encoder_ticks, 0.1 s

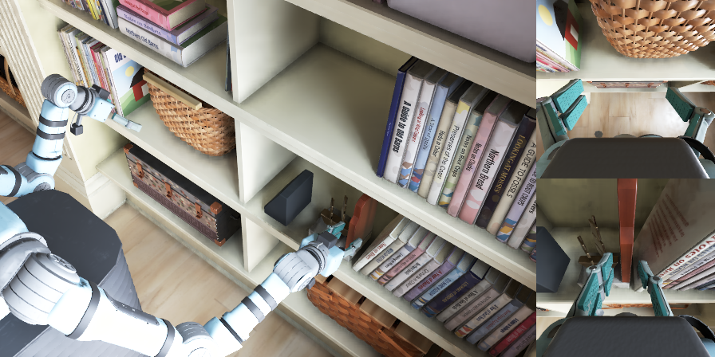R joints 27 38 75 46 -43 -13, 618 -448 703, 89 -1 -47, -1 -100 0, 41. L joints 36 0 114 0 -111 0, 535 211 753, 61 0 -79, 0 -100 0, 120. Torso joints 101. Camera -68 -784 1761, 51 42 -75, 63 -77 0
2353,2480,2904,2574,1564,1904,41,2456,2047,3342,2049,784,2048,120,101

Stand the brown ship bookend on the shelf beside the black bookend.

2219,2572,3066,2574,1578,2046,63,2456,2047,3342,2048,784,2048,120,101
